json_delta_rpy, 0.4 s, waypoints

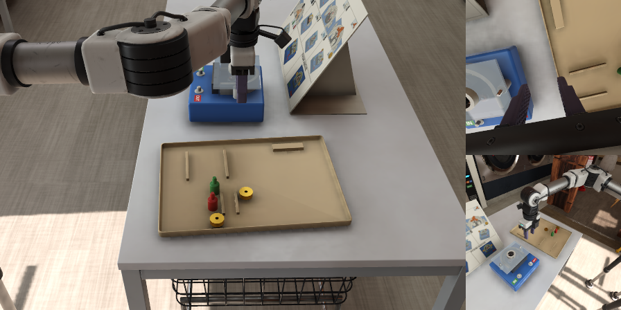R 764 164 129, 0 1 -100, -18 -98 -1, 42. Base. Camera 534 -769 750, 17 75 -64, 98 -22 0

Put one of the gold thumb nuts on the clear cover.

{"arm": {"position": {"x": -28.2, "y": -161.0, "z": -33.1}, "rotation": {"roll": -0.2, "pitch": 0.3, "yaw": 3.5}}, "base": {"forward": -0.2, "left": -0.2, "turn_left": 0.0}}
